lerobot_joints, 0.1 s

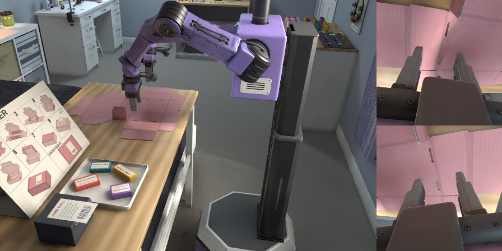R joints 62 46 118 87 -66 -108 67, 558 -222 104, 0 19 -98, 7 -98 -19, 50. L joints 123 10 31 89 -20 -47 51, 537 72 103, 2 -20 -98, 7 -98 20, 50. Torso joints 762. Base. Camera 90 1317 750, 15 -85 -50, -98 -18 1
{"right_j1.pos": 61.8, "right_j2.pos": 45.7, "right_j3.pos": 117.9, "right_j4.pos": 87.3, "right_j5.pos": -65.9, "right_j6.pos": -108.2, "right_j7.pos": 67.0, "right_grip.pos": 53, "left_j1.pos": 122.9, "left_j2.pos": 9.7, "left_j3.pos": 31.5, "left_j4.pos": 89.4, "left_j5.pos": -19.6, "left_j6.pos": -46.8, "left_j7.pos": 51.1, "left_grip.pos": 53, "t1.pos": 762.4, "forward.pos": 0.0, "left.pos": 0.0, "turn_left.pos": 0.0}

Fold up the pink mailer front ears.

{"right_j1.pos": 56.3, "right_j2.pos": 58.1, "right_j3.pos": 118.0, "right_j4.pos": 105.6, "right_j5.pos": -66.6, "right_j6.pos": -106.3, "right_j7.pos": 72.3, "right_grip.pos": 53, "left_j1.pos": 131.9, "left_j2.pos": 8.1, "left_j3.pos": 27.2, "left_j4.pos": 107.0, "left_j5.pos": -24.5, "left_j6.pos": -37.0, "left_j7.pos": 56.0, "left_grip.pos": 53, "t1.pos": 762.1, "forward.pos": 0.0, "left.pos": 0.0, "turn_left.pos": 0.0}
